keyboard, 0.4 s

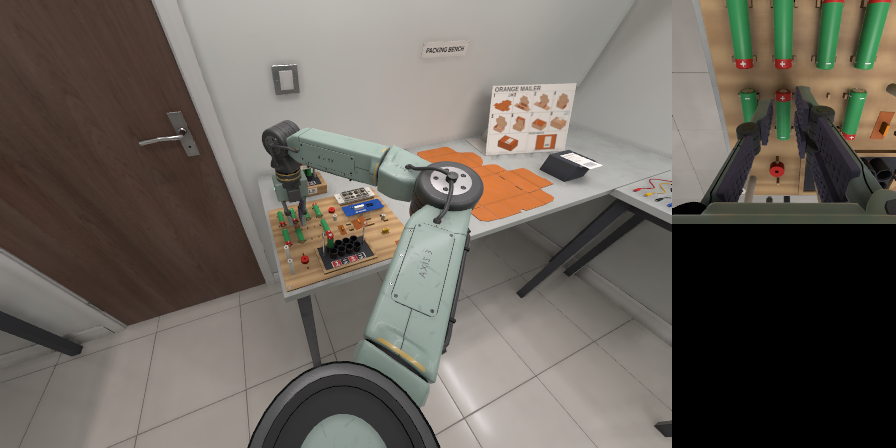R -120 463 500, 0 100 0, 94 0 35, 22. Base. Head 4 44. Camera 517, 0 70 72, 100 0 0

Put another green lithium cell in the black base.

> f4
